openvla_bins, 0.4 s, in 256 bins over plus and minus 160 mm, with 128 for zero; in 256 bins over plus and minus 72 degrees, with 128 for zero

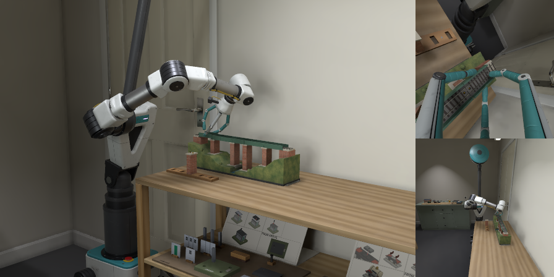R -3 -32 2494, -48 67 56, 28 -49 83, 39, tips 0 -29 199, 16 9 197, -25 15 199. Camera 1390, 0 -98 -18

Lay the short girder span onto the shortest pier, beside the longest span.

129 131 129 128 128 128 34 128 128 128 128 128 128 128 128 128
